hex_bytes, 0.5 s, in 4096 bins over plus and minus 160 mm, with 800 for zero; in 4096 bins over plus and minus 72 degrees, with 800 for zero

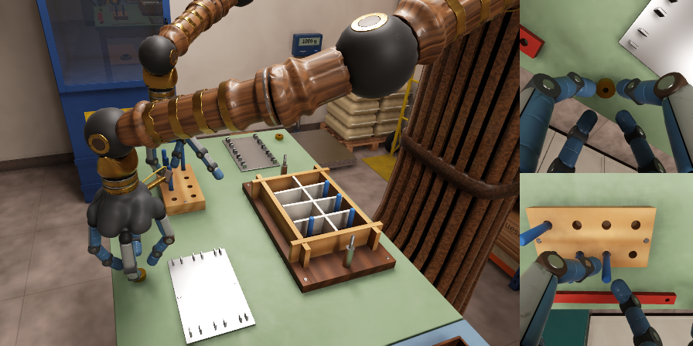R -208 521 839, 0 100 0, -42 0 -91, 24, tips 0 -22 179, 146 0 157, 0 22 179, -146 0 158. L -222 569 554, 1 100 0, 97 -1 23, 41, tips 0 30 179, 31 0 179, 0 -31 179, -31 0 179. Base. Camera 1475, 3 53 84, 100 -5 0

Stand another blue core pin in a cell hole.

801801840800800800FFF800874801800800800800782804800800800800800800800800800C9E800800800800800800800800800800800800800800800
